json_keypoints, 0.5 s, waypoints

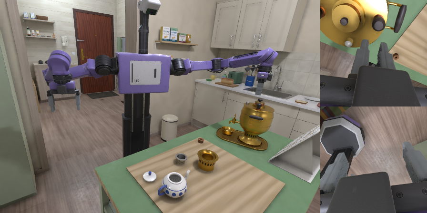R 320 -430 283, 0 0 -100, 0 -100 0, 94. L 441 613 356, 1 1 -100, 59 -81 0, 18. Base. Camera 1149 -284 578, -88 34 -34, 34 94 6
{"right": {"points": [319.8, -430.5, 403.4, 319.8, -373.5, 283.4, 319.8, -487.5, 283.4]}, "left": {"points": [439.9, 611.9, 476.3, 452.0, 597.4, 356.3, 429.3, 628.3, 356.3]}, "base": [0.0, 0.0, 0.000]}

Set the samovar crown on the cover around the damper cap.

{"right": {"points": [319.9, -430.5, 403.4, 320.0, -373.4, 283.4, 319.9, -487.4, 283.4]}, "left": {"points": [478.2, 498.1, 413.9, 486.8, 480.5, 294.0, 469.5, 515.0, 293.9]}}
